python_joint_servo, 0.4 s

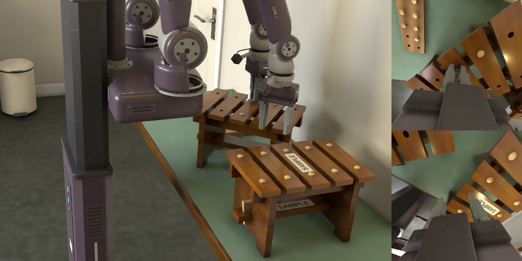R joints 7 -8 59 106 1 22 -54, 320 -219 253, 0 1 -100, 72 -70 0, 56. L joints -17 27 31 98 4 23 13, 411 78 219, 0 -3 -100, 0 -100 3, 14. Torso joints 839. Base. Camera -352 -1385 842, 33 85 -42, 94 -34 5
right.servo_j([0.122, -0.138, 1.025, 1.858, 0.018, 0.392, -0.936])
right.gripper.move(0.056)
left.servo_j([-0.291, 0.472, 0.549, 1.711, 0.065, 0.403, 0.229])
left.gripper.move(0.014)
torso.move(0.839)
base.move(0.000, 0.000, 0.000)

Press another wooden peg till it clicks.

left.servo_j([-0.294, 0.462, 0.545, 1.716, 0.050, 0.409, 0.245])
left.gripper.move(0.029)
